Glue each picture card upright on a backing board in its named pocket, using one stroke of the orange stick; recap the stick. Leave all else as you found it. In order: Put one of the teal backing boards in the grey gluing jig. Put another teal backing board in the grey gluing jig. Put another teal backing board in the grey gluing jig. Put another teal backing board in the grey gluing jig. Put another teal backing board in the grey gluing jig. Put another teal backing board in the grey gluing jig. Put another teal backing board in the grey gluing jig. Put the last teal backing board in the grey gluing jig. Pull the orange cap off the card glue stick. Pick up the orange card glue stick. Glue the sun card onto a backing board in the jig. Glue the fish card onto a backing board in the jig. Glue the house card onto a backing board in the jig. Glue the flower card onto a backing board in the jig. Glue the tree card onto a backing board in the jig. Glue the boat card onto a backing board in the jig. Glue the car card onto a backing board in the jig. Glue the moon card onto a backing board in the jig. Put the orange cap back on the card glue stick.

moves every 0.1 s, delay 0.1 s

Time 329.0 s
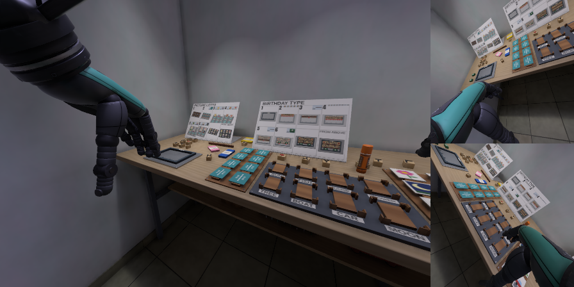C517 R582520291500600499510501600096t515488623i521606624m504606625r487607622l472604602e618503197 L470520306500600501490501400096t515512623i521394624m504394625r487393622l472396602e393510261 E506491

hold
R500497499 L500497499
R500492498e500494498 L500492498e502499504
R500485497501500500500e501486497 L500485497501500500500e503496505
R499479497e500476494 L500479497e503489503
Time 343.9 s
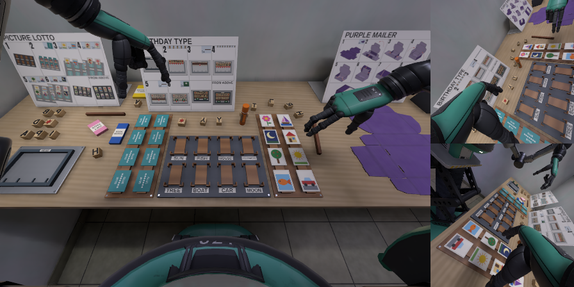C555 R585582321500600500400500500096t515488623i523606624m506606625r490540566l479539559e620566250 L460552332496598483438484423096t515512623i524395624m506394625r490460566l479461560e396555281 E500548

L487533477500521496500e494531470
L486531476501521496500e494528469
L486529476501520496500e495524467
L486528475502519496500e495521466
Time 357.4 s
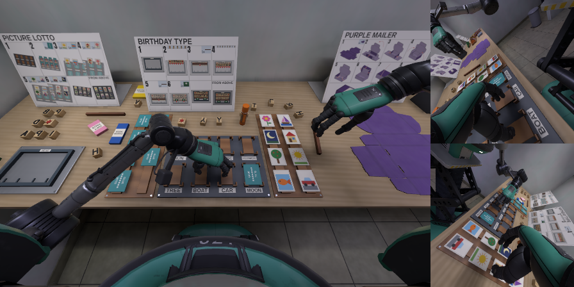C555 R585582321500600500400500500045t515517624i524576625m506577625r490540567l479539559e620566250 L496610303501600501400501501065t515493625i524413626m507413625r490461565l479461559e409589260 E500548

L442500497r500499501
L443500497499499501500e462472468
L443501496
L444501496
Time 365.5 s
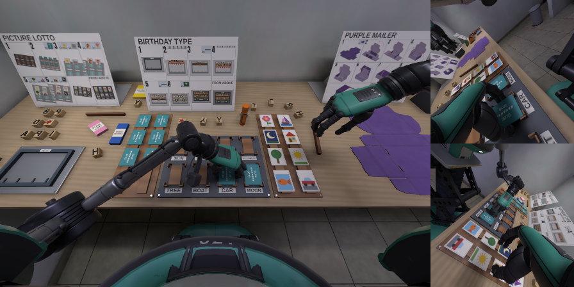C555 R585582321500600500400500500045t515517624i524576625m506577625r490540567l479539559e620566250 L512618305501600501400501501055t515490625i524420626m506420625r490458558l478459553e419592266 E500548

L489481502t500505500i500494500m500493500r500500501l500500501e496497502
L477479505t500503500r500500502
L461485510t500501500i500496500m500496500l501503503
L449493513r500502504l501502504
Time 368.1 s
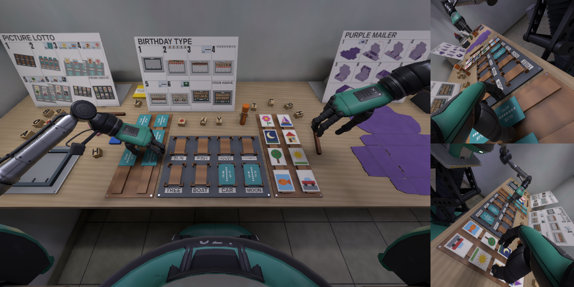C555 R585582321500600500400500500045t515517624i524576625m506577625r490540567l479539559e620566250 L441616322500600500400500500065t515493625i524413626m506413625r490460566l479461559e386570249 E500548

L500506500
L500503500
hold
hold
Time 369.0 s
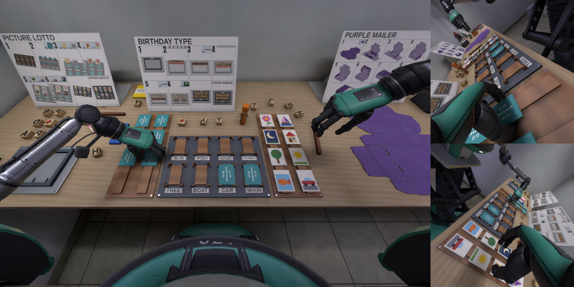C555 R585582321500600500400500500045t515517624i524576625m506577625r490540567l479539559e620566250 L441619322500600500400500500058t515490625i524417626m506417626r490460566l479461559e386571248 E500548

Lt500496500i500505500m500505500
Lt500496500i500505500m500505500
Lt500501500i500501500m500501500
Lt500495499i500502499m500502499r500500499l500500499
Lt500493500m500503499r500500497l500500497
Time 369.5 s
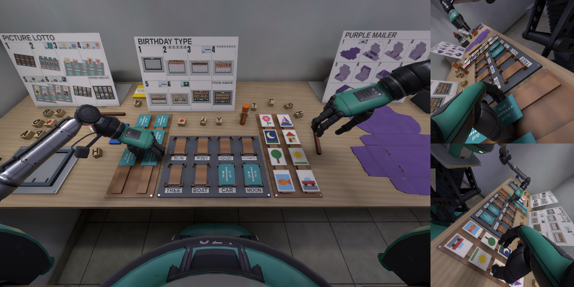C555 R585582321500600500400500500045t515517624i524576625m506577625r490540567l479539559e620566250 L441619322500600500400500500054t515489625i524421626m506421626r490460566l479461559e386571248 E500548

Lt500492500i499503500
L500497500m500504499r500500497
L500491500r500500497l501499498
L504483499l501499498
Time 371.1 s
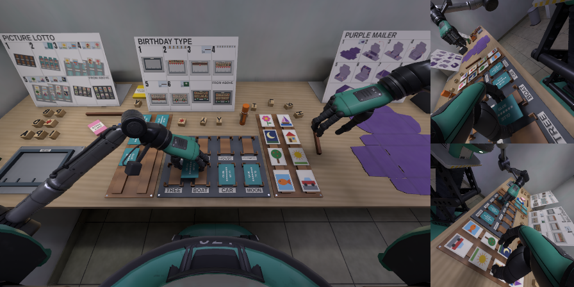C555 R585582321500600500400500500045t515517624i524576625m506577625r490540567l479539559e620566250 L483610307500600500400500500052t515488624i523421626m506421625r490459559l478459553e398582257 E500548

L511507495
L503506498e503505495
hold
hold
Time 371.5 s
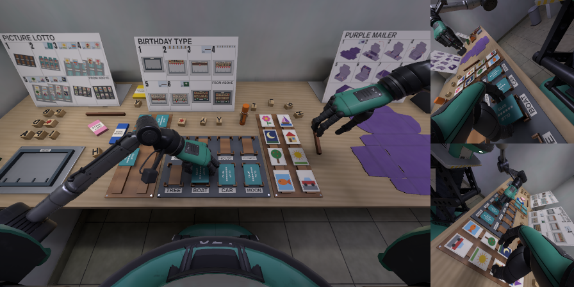C555 R585582321500600500400500500045t515517624i524576625m506577625r490540567l479539559e620566250 L490613304500600500400500500052t515488624i523421626m506421625r490459559l478459553e402585257 E500548

hold
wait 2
L500505500
L500510500
L500512500500501500500
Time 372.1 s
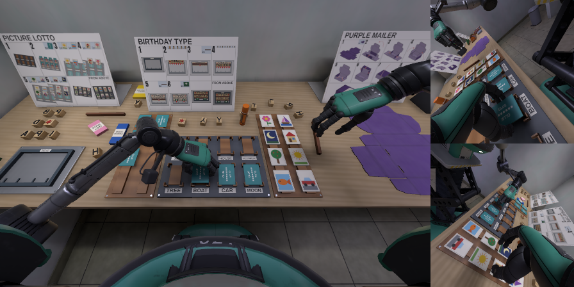C555 R585582321500600500400500500045t515517624i524576625m506577625r490540567l479539559e620566250 L490614305500600501400500500052t515488624i523421626m506421625r490459559l478459553e402585257 E500548

L499509499
L500507500
L500505500
hold
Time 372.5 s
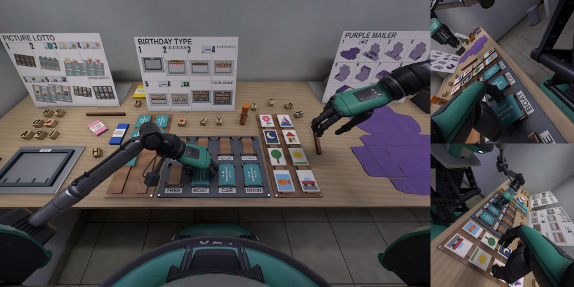C555 R585582321500600500400500500045t515517624i524576625m506577625r490540567l479539559e620566250 L490618304500600500400500501052t515488624i523421626m506421625r490459559l478459553e402586255 E500548

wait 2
Lt500497500i500502500m500502500
L500499500t501500500i500501500m500501500
Lt500501500i500499500m500499500
L500498500t500501500i500498500m500498500
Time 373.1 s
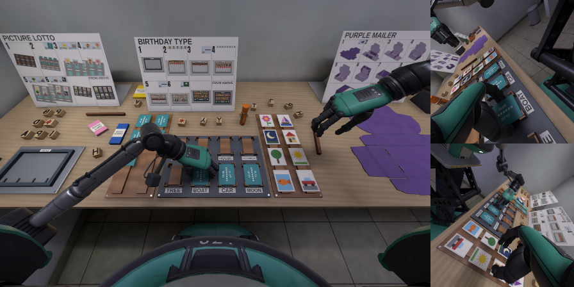C555 R585582321500600500400500500045t515517624i524576625m506577625r490540567l479539559e620566250 L490618304500600500400500501053t515489624i523421626m506421625r490459559l478459553e402586255 E500548

L500493500t500502500i500497500m500497500
L498487500t500503500i500497500m500497500
L490480502t500504500i500494500m500494500r500500502l500500502
L478478505t500502500
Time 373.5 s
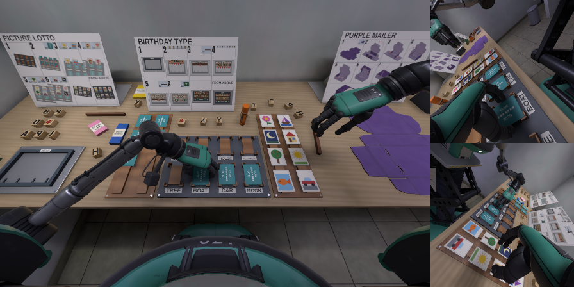C555 R585582321500600500400500500045t515517624i524576625m506577625r490540567l479539559e620566250 L490616305500600501400500501058t515491624i523418626m506418625r490459559l478459553e402585256 E500548

L463485510l501503503
L451494513r500500502l501502503
L444500514l500501504
L442500515500499500500r500500502
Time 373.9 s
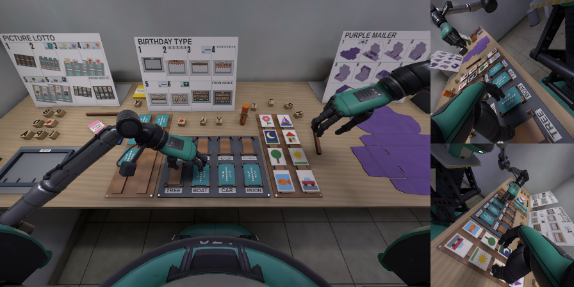C555 R585582321500600500400500500045t515517624i524576625m506577625r490540567l479539559e620566250 L477610308501600501400501501065t515493624i523413626m506413625r490459561l479461556e394579254 E500548

L443501515r500500502l500500502
L444500515
L444500514r500500502
L443500514
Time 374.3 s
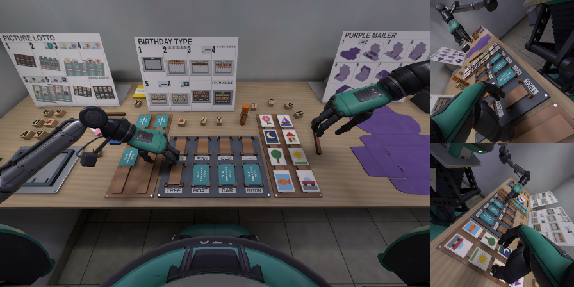C555 R585582321500600500400500500045t515517624i524576625m506577625r490540567l479539559e620566250 L454610314501600501400501500065t515493624i523413626m506413625r490459564l478461559e385569247 E500548

L443500514
L445500514r500501501
L453501512
L464503509
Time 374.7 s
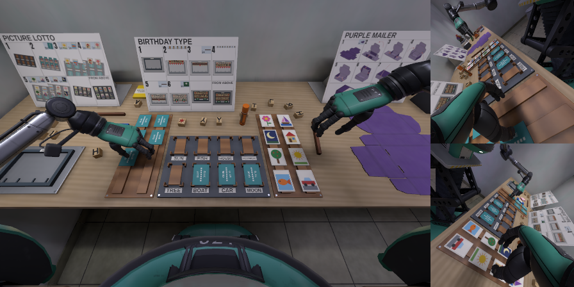C555 R585582321500600500400500500045t515517624i524576625m506577625r490540567l479539559e620566250 L431610319501600501400501500065t515493624i523413626m506413625r490459565l479461559e381562244 E500548

L479504505
L490505503
hold
hold
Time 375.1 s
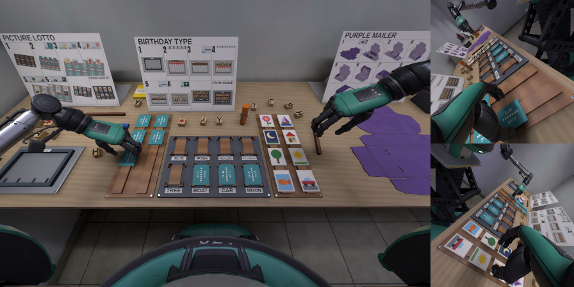C555 R585582321500600500400500500045t515517624i524576625m506577625r490540567l479539559e620566250 L421611322501600501400501500065t515493624i523413626m506413625r490460566l479461559e380562244 E500548

L500500500
hold
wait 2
L500506500
L499512500500499500500
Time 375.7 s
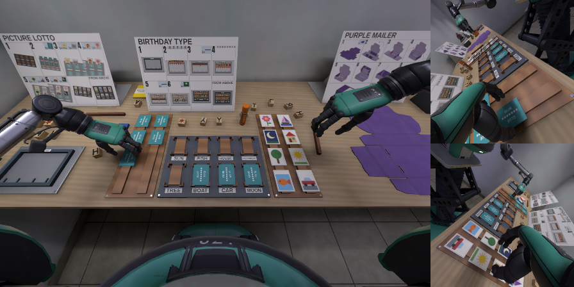C555 R585582321500600500400500500045t515517624i524576625m506577625r490540567l479539559e620566250 L421612322501600501400501500065t515493624i523413626m506413625r490460566l479461559e380562244 E500548

L499515500
L500513500
L501509500
L500506500
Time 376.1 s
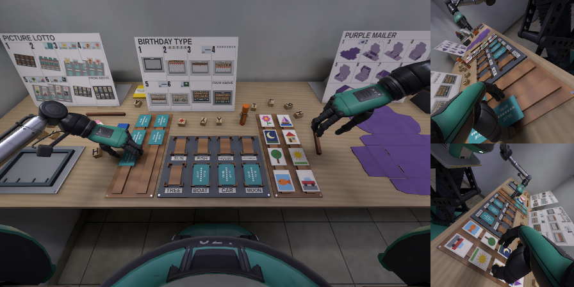C555 R585582321500600500400500500045t515517624i524576625m506577625r490540567l479539559e620566250 L420617322501600501400501499065t515493624i523413626m506413625r490460566l479461559e381564244 E500548

hold
hold
hold
Lt500497500i500502500m500503500
Lt500495500i500504500m500505500
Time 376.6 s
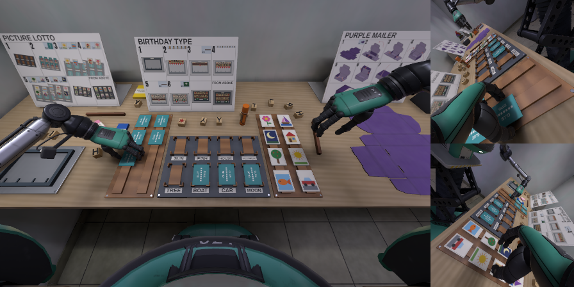C555 R585582321500600500400500500045t515517624i524576625m506577625r490540567l479539559e620566250 L420618322501600501400501499065t515493624i523413626m506413625r490460566l479461559e382564244 E500548

Lt500495500m500505500
Lt500495500i500504500m500505500
Lt500496500i500504500m500505500
Lt500496500i500504500m500505500
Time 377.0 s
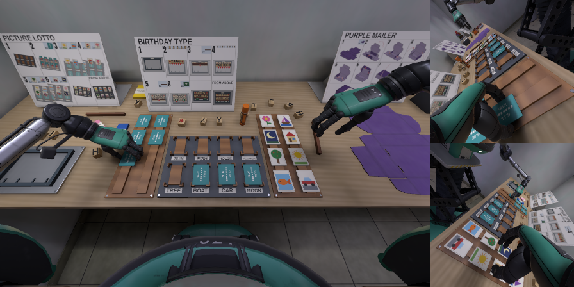C555 R585582321500600500400500500045t515517624i524576625m506577625r490540567l479539559e620566250 L420618322501600501400501499055t515488624i523418626m506419625r490460566l479461559e382564244 E500548

Lt500501500i500505500m500499500
Lt500499500i500500499m500501500
Lt500494499i500501499m500503499r500500499
Lt500491499m500504499r500500497l501500497
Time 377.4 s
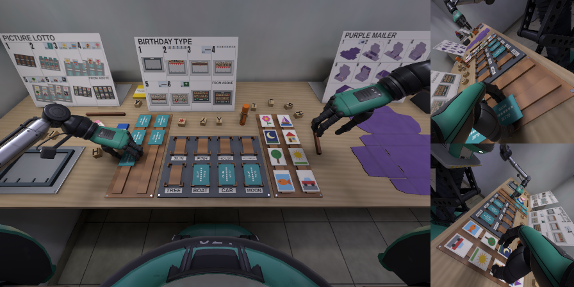C555 R585582321500600500400500500045t515517624i524576625m506577625r490540567l479539559e620566250 L420618322501600501400501499054t515489624i524420625m506420626r490460566l479461559e382564244 E500548

L500499500i500503500m500504499
L500494500t500493500i500504500m500505499r500500497
L501487500r500500497l500500498
L507480498l500499498
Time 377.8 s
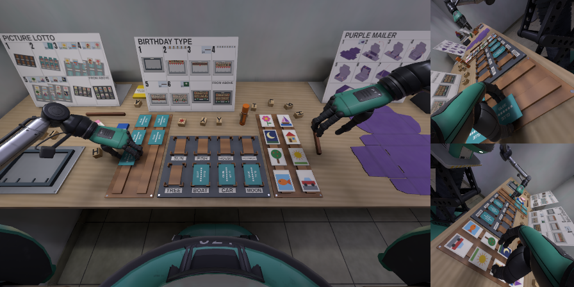C555 R585582321500600500400500500045t515517624i524576625m506577625r490540567l479539559e620566250 L420617322501600501400501499052t515487624i524420625m507420625r490460562l479461556e382564244 E500548

L516477494
L529484488r499499498l500499498
L540493484
L547499481
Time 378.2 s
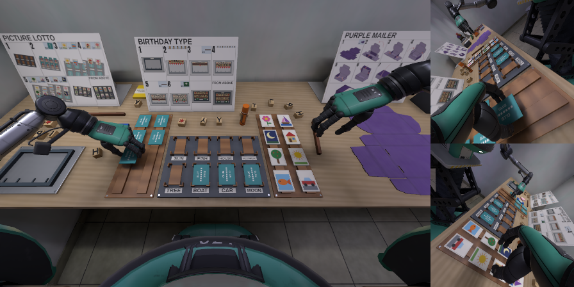C555 R585582321500600500400500500045t515517624i524576625m506577625r490540567l479539559e620566250 L428610319500600501400500499052t515488624i524420625m507420625r490459560l479460554e380561243 E500548

L548499481r500499499l500499499
L548499481
L548500482
L548500482
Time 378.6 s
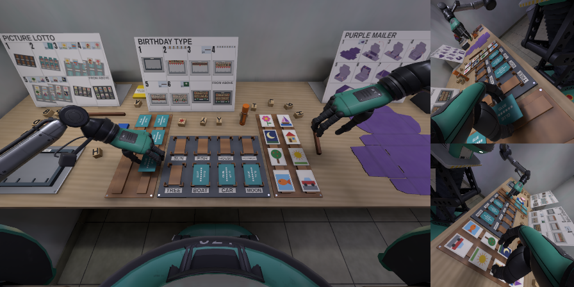C555 R585582321500600500400500500045t515517624i524576625m506577625r490540567l479539559e620566250 L447610312500600501400500499052t515488624i524420625m507420625r490458559l478459553e381564242 E500548

L546500482
L538502485
L529505489
L516507494
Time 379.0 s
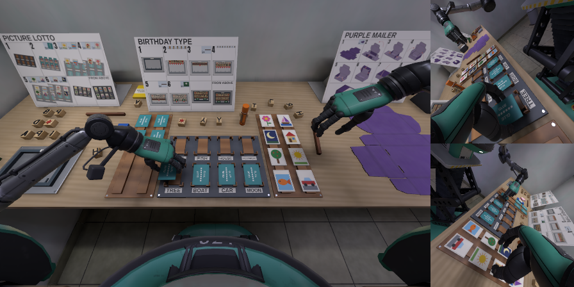C555 R585582321500600500400500500045t515517624i524576625m506577625r490540567l479539559e620566250 L464611306500600501400500499052t515488624i524420625m507420625r490458558l478459553e385570245 E500548

L507506497
L501504499
hold
hold
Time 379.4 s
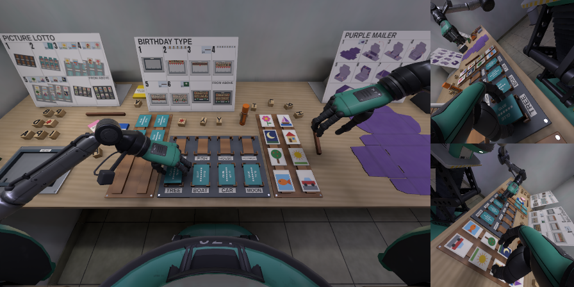C555 R585582321500600500400500500045t515517624i524576625m506577625r490540567l479539559e620566250 L467613304501600501400501499052t515488624i524420625m507420625r490458558l478459553e387573245 E500548

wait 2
L499505500500501500500
L498510500500502500500
L499512500
L500510500t502493499
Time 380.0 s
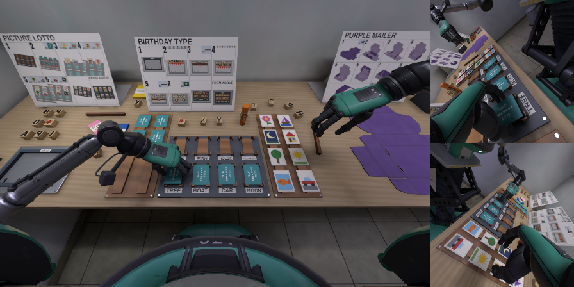C555 R585582321500600500400500500045t515517624i524576625m506577625r490540567l479539559e620566250 L467615304501600501400501501052t515488624i524420625m507420625r490458558l478459553e387573245 E500548

L500508500
L500505500
L500502500
hold
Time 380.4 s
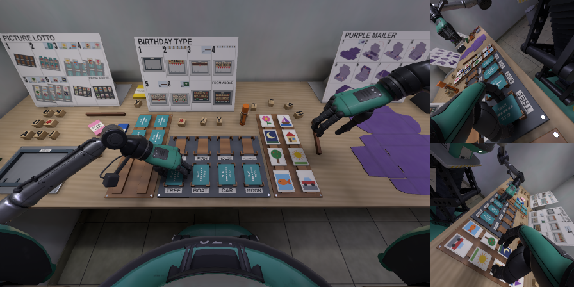C555 R585582321500600500400500500045t515517624i524576625m506577625r490540567l479539559e620566250 L467618304501600501400501501052t516488624i524420625m507421625r490458558l478459553e388574245 E500548

hold
Lt500496500i500501500m500502500
Lt500501500i500501500m500501500
L500499500i500499500m500499500
L500498500t500502500i500498500m500498500
L500493500t500502500i500497500m500497500
L499487501t500503500i500497500m500497500
L494481509t500504500i500495500m500495500r500500502l500501502
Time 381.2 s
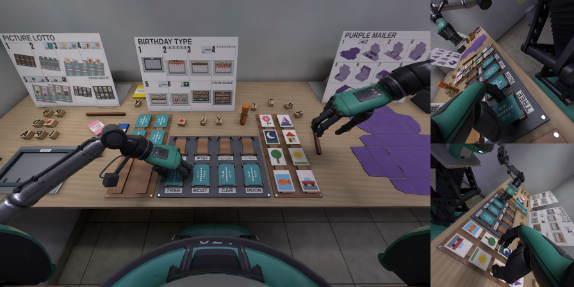C555 R585582321500600500400500500045t515517624i524576625m506577625r490540567l479539559e620566250 L467617304501600501400501501056t516490624i524418625m507418625r490458558l478459553e388574245 E500548

L488479519t499503500r500502503l501502503
L479485534r500503504l500501502
L473494544r500502503l500500502
L469499550r500500502l500500502
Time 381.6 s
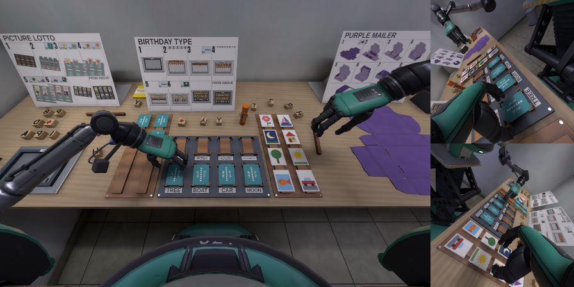C555 R585582321500600500400500500045t515517624i524576625m506577625r490540567l479539559e620566250 L462610312501600501400501501065t515493624i524414625m507414625r490460561l479461555e388573249 E500548

L468500550r500500502
L468500550r500500502l500500502
L470500549r500500502
L475501542l500500502
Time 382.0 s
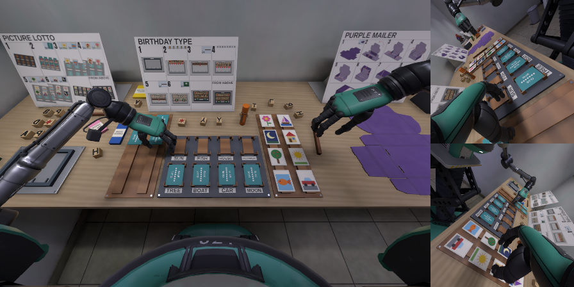C555 R585582321500600500400500500045t515517624i524576625m506577625r490540567l479539559e620566250 L450610331501600500400501501065t515494624i524413625m507414625r490461564l478460557e392574259 E500548

L480502532r500499501
L488504519r500499501
L494504509
L498503503
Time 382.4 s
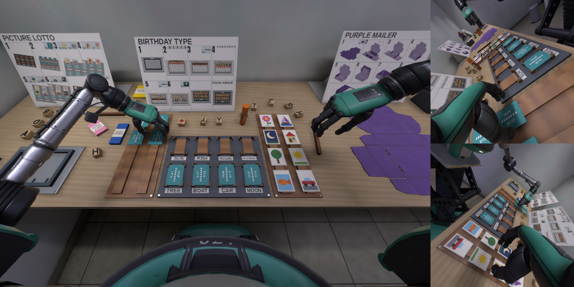C555 R585582321500600500400500500045t515517624i524576625m506577625r490540567l479539559e620566250 L442611345501600500400501501065t515494624i524413625m507414625r490460566l478460559e397573269 E500548

hold
hold
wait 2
L500506500500499500500
L500513501500498500500
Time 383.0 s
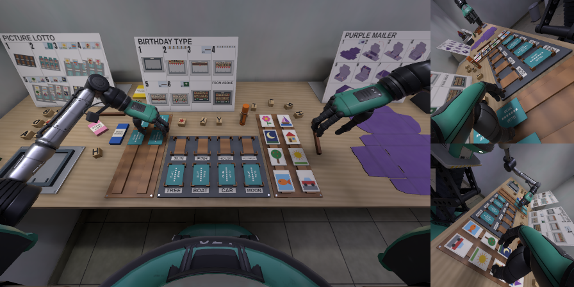C555 R585582321500600500400500500045t515517624i524576625m506577625r490540567l479539559e620566250 L441612346501600501400501501065t515494624i524413625m507414625r490460566l478460559e397573269 E500548

L501516501
L500514500
L500510500
L500506500
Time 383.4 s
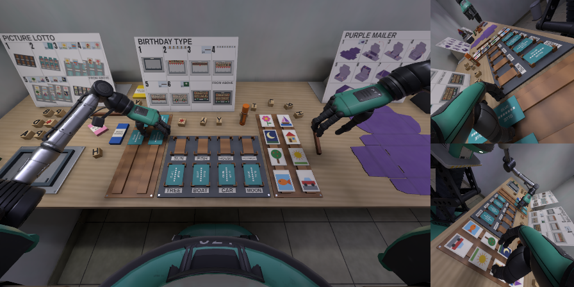C555 R585582321500600500400500500045t515517624i524576625m506577625r490540567l479539559e620566250 L441617346501600500400501499065t515494624i524413625m507414625r490460566l478460559e398575269 E500548

hold
L500501499
hold
hold
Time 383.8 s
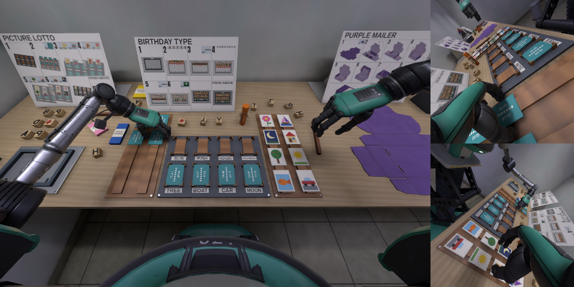C555 R585582321500600500400500500045t515517624i524576625m506577625r490540567l479539559e620566250 L441619346501600501400501499065t515494624i524413625m507414625r490460566l478460559e399575268 E500548

L500499500
hold
hold
L500499500
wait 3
Lt500494500i500506500m500505500
hold
Lt500494500m500505500
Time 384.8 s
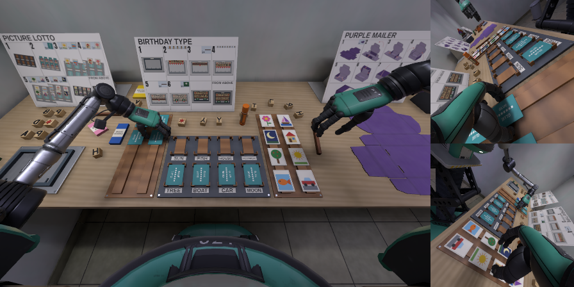C555 R585582321500600500400500500045t515517624i524576625m506577625r490540567l479539559e620566250 L441619346501600501400501499060t515491624i524416625m507416625r490460566l478460559e399575268 E500548

Lt500495500i500505500m500505500
Lt500495500i500505500m500505500
Lt500499500i500501500m499500500
Lt500494500i500501500m500501499r500500499l501500499
Lt500492500i499501500m500502499r500500497l501500497
L500496500i499503500
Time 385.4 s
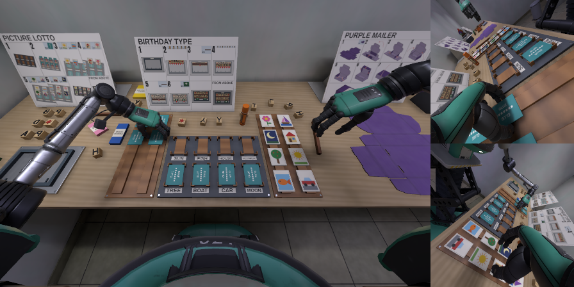C555 R585582321500600500400500500045t515517624i524576625m506577625r490540567l479539559e620566250 L441619346501600501400501499054t515488624i524420625m506419625r490460566l478460559e399575268 E500548

L500489500i499504500m500504500r500500497
L505482499r500500497l500500498
L515478498l500500498
L530481497r500500497l500499498
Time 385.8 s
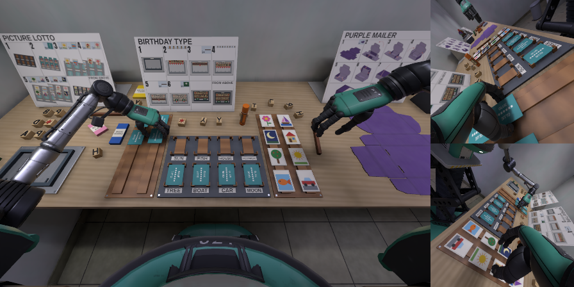C555 R585582321500600500400500500045t515517624i524576625m506577625r490540567l479539559e620566250 L442615346501600501400501499052t515487625i523420626m507420625r490460562l479460556e398574269 E500548

L545489495
L555497493
L559500492r500499499l500499499
L559499493
